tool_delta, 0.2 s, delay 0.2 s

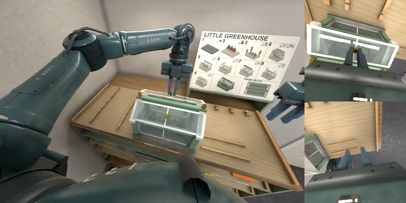R 419 285 216, 0 100 0, 96 0 -27, 32. L 86 291 359, -7 97 -25, 96 0 -28, 13. Base. Camera 491, 0 70 72, 100 0 0

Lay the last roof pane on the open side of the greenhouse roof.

R500500500 L496499506500500500487 B500500500
